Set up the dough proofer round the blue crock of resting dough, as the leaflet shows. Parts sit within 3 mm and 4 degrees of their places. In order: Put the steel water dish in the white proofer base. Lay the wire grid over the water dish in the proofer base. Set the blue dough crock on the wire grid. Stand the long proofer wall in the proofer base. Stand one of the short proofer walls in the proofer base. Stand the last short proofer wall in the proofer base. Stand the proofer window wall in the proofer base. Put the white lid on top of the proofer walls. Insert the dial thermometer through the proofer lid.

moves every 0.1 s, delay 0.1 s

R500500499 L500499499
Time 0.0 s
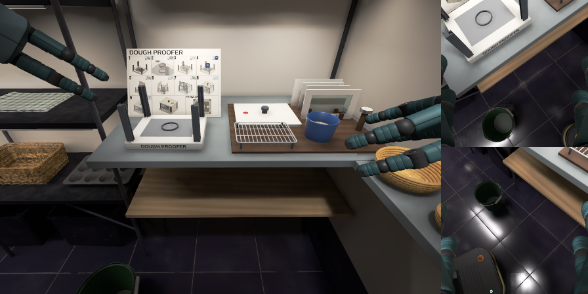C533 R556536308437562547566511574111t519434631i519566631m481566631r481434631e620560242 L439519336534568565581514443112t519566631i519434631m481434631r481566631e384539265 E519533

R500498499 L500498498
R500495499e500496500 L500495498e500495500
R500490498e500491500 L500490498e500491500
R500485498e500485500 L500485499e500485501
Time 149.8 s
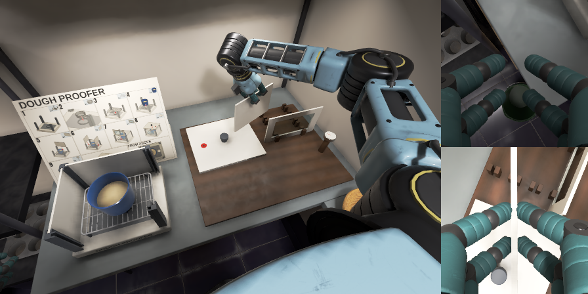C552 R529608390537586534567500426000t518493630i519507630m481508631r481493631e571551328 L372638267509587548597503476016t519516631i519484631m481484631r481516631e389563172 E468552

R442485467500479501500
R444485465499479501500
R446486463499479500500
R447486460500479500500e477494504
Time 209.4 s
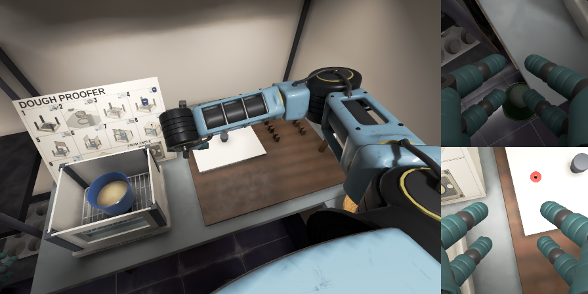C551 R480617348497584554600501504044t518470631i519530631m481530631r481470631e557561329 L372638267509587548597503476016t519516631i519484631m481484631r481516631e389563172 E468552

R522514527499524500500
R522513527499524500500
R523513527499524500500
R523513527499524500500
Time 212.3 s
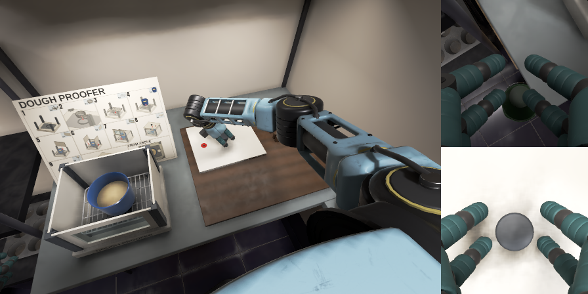C551 R506649380540587528558500419044t518470631i519530631m481530631r481470631e545573325 L372638267509587548597503476016t519516631i519484631m481484631r481516631e389562172 E468552

Rt500505500i500494500m500494500r500506500
Rt500511500i500488500m500488500r500512500
Rt500511500i500488500m500488500r500512500
Rt500511500i500488500m500488500r500512500
Rt500503500i500494499m500495499r500505499
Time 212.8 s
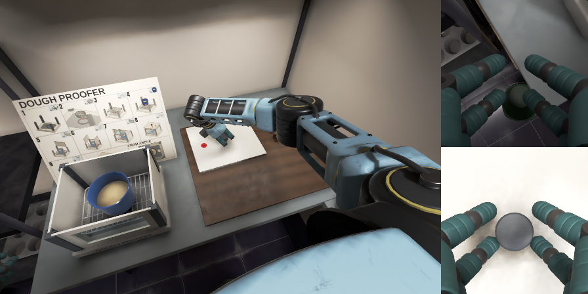C551 R506649381540587528558500419025t518479631i519521631m481521631r481479631e545574325 L372638267509587548597503476016t519516631i519484631m481484631r481516631e389563172 E468552

Rt500511496i500482493m500482493r500517493
Rt500520491i500470484m500470484r500530484
Rt500522489i500468480m500467480r500533480
R501497499t500513494i500479488m500477488r500523488
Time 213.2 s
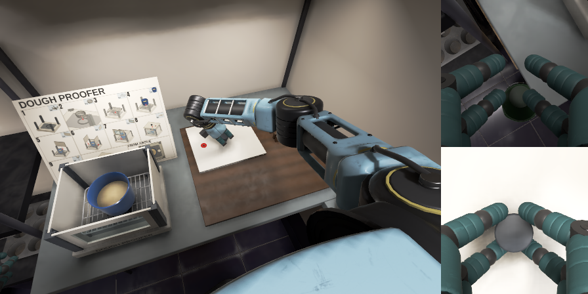C552 R506649380540587528558500419003t519490628i519509629m481511629r481488629e545574325 L372638267509587548597503476016t519516631i519484631m481484631r481516631e389562172 E468552

R501490499t500507497i500486493m500485493r500516493
R501482498500499500500t500505498i500488494m500486494r500515494
R502476492500498500500i500489494m500487494r500514494
R503472484500497500500i500488494
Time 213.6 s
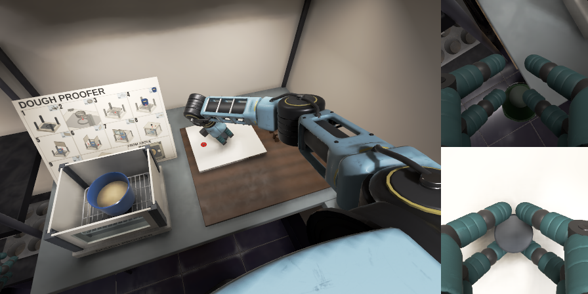C552 R506647380539587529558500419003t519490628i519509629m481511629r481488629e546573325 L372638267509587548597503476016t519516631i519484631m481484631r481516631e389562172 E468552

R504469472500495500500t499507497i500486493m500485493r500517492
R505465462500494500500t499508496i500484492m500483492r500518491
R505461454499491500500r500519491
R503456452499488500500
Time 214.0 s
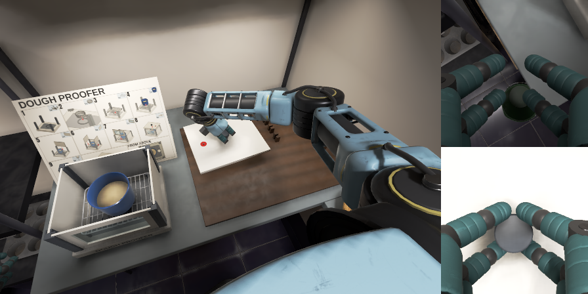C552 R507635371537587531563501423003t519490628i519509629m481511629r481488629e558568327 L372638267509587548597503476016t519516631i519484631m481484631r481516631e389562172 E468552

R496451457499484500500
R489448464500480499500r500518491
R484450472500478499500
R481454478499476499500
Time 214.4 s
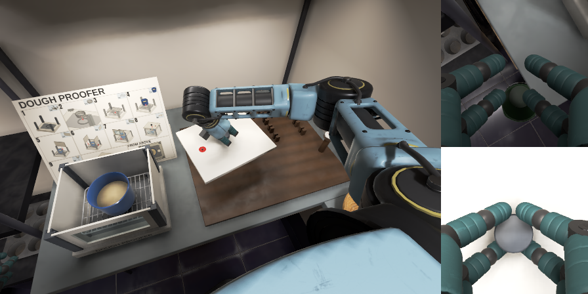C551 R506622359531587537575501434002t519490628i519509629m481511629r481488629e564564328 L372637267509587548597503476016t519516631i519484631m481484631r481516631e389563172 E468552

R479462482499476499500
R479469483499476500500
R479477483500476500500e496487503
R479482483500476500500e495491502
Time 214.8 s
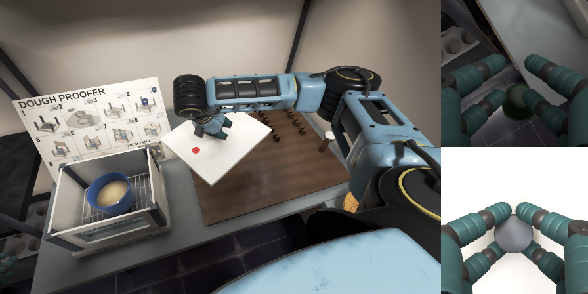C551 R499608352521587544590500457002t519490628i519509629m481511629r481488629e564559328 L372638267509587548597503476016t519516631i519484631m481484631r481516631e389563172 E468552

R479486483500476500500e496492502
R479489483500476500500
R479491484500476500500
R479493484500476500500
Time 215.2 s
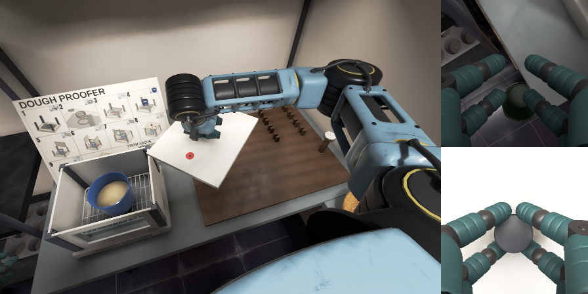C551 R490603346506587548599500488002t519490628i519509629m481511629r481488629e562556329 L372638267509587548597503476016t519516631i519484631m481484631r481516631e389563172 E468552

R480495484500476500500
R480497484500476501500
R480497484500476501500
R480498484500476500500
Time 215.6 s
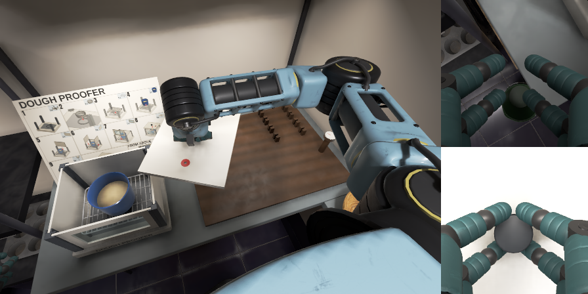C551 R482602341493587548599500516002t519490628i519509629m481511629r481488629e561555329 L372638267509587548597503476016t519516631i519484631m481484631r481516631e389563172 E468552

R479498485500476500500
R479498486499475500500
R479498487499475501500
R479498487500476501500
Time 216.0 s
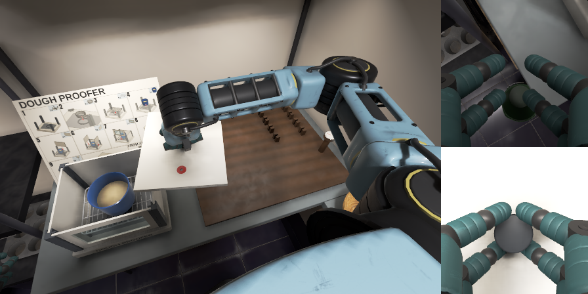C551 R475602337481587545592499540002t519490628i519509629m481511629r481488629e560555330 L372638267509587548597503476016t519516631i519484631m481484631r481516631e389563172 E468552

R479497488500476501500
R479497488500476500500
R478497488500476500500
R478498488500476500500
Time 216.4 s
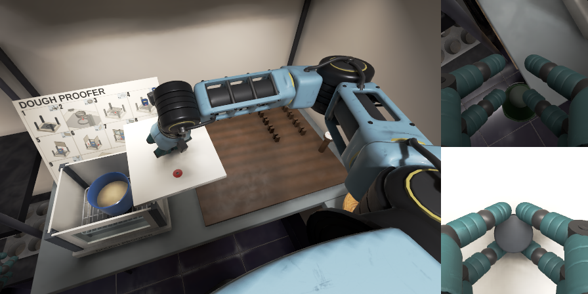C551 R466601332468588536575500567002t519490628i519509629m481511629r481488629e558555330 L372638267509587548597503476016t519516631i519484631m481484631r481516631e389563172 E468552

R478498488500476501500
R479498489500476501500
R479498489500476501500
R479498488500476501500
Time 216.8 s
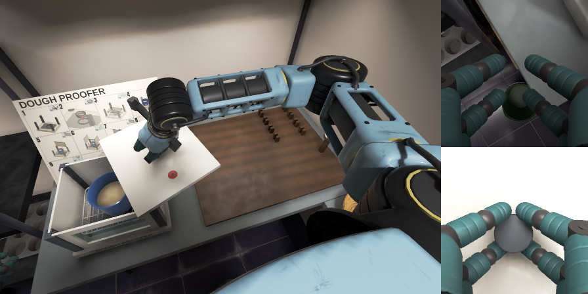C551 R458601329459588526553500585002t519490628i519509629m481511629r481488629e555555330 L372638267509587548597503476016t519516631i519484631m481484631r481516631e390563172 E468552

R478497488500476500500
R478497489500476500500
R478497489500476501500
R478498489500476501500
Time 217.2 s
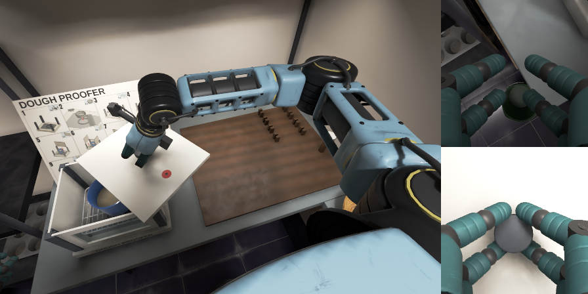C551 R451601325455588515531500595002t519490628i519509629m481511629r481488629e551555330 L372638267509587548597503476016t519516631i519484631m481484631r481516631e389563172 E468552

R478498488500476501500
R478497488500476500500
R478497489500476500500
R478497489500476501500
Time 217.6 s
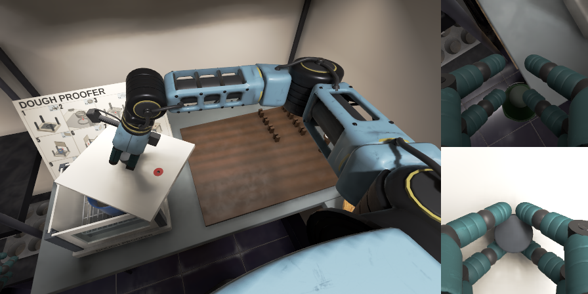C551 R442600321452588500500500600002t519490628i519509629m481511629r481488629e543556330 L372638267509587548597503476016t519516631i519484631m481484631r481516631e390563172 E468552

R478498489500476501500
R478498489500476501500
R478497489500476501500
R478498489500476500500
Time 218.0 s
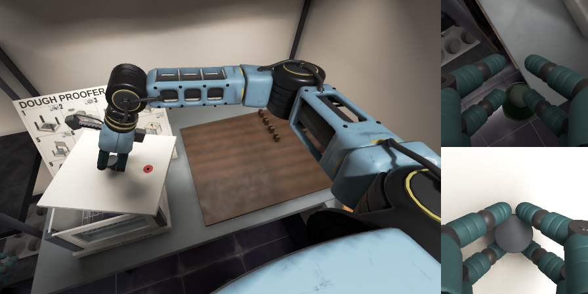C551 R434600317454588486472500596002t519490628i519509629m481511629r481488629e535557328 L372638267509587548597503476016t519516631i519484631m481484631r481516631e390563172 E468552

R479499489500477500500
R481503489500480501500
R488511492500486501500
R495518496500492501500
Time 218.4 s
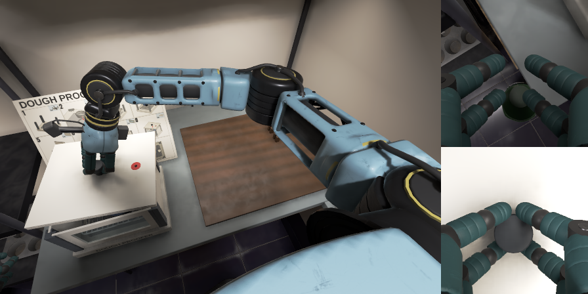C551 R427601313459588475450501587002t519490628i519509629m481511629r481488629e527557326 L372638267509587548597503476016t519516631i519484631m481484631r481516631e390563172 E468552

R500516499
hold
R502502499
hold
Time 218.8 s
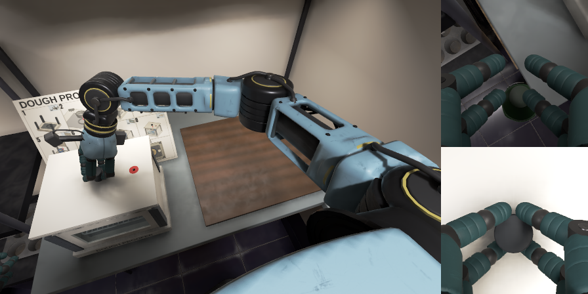C551 R425606312460587472444500583002t519490628i519509629m481511629r481488629e524560324 L372638267509587548597503476016t519516631i519484631m481484631r481516631e390562172 E468552

hold
hold
R502504500501501499500
R502509500501501498500
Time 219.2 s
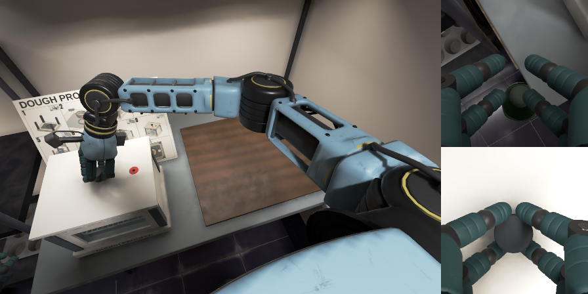C551 R425606312460587473444500583002t519490628i519509629m481511629r481488629e524560324 L372638267509587548597503476016t519516631i519484631m481484631r481516631e390563172 E468552

R502513500
R502513499
R502511499
R502509500
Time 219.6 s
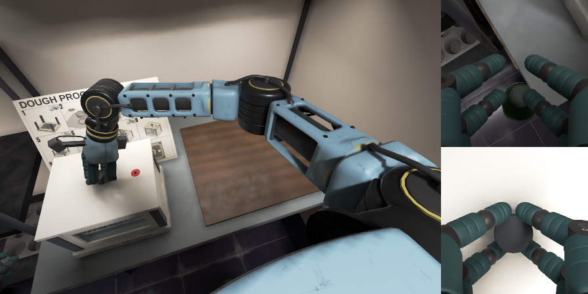C551 R425611312461588474445501583002t519490628i519509629m481511629r481488629e524562323 L372638267509587548597503476016t519516631i519484631m481484631r481516631e390563172 E468552

R502507500500500500500
R502506500
hold
hold
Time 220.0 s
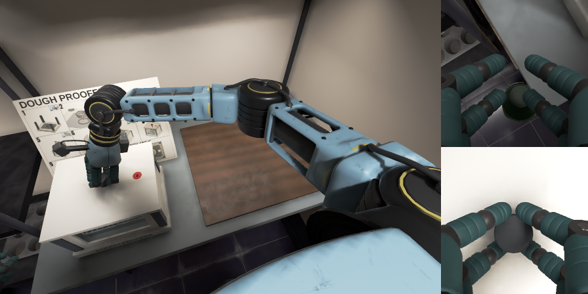C551 R425614312461588473445501583002t519490628i519509629m481511629r481488629e523563323 L372638267509587548597503476016t519516631i519484631m481484631r481516631e390563172 E468552

hold
R501500499t499505498i500489494m500487494r500514494
R501499499t499493501i500503499m500501499r500500499
Rt499480503i500520502m500518502r500483502
R502498499t500476503i500525503m500524502r500477502
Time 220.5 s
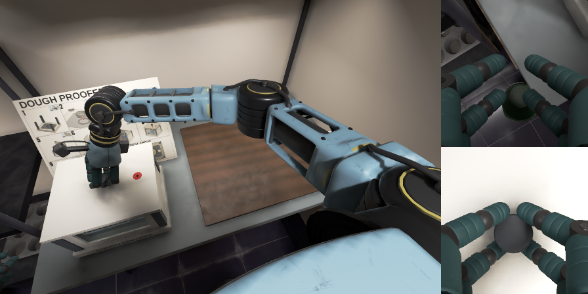C551 R425614313462588473445501583015t518482630i519514629m481514629r481485629e523563323 L372638267509587548597503476016t519516631i519484631m481484631r481516631e390563172 E468552

Rt500481502i500525502m500526502r500476502
R502498500t500492500i500513500m500521500r500481500
Ri500505500m500515500r500494500
R501498500m500504500r500501500
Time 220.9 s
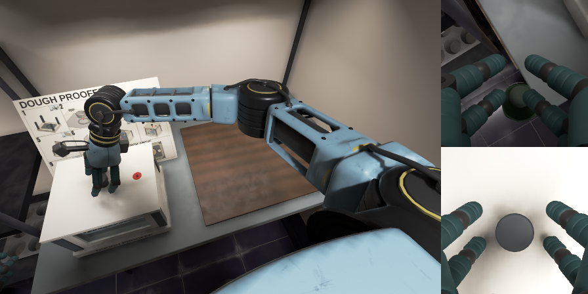C551 R425613313462588474445501583054t518465631i519536631m481538631r481462631e523563323 L372638267509587548597503476016t519516631i519484631m481484631r481516631e390563172 E468552

Ri500499500m500496500
R502496499m500493500
R504487500
R508477501500502500500
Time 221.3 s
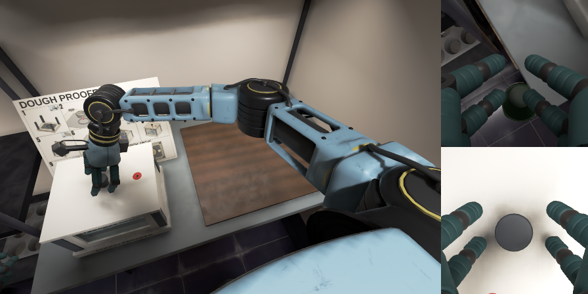C551 R425613312462588473445501583054t518465631i519535631m481537631r481464631e523563323 L372638267509587548597503476016t519516631i519484631m481484631r481516631e390563172 E468552

R521476506499507501500
R538481511499512502500
R553490516499517503500
R561498518498519503500e569498513
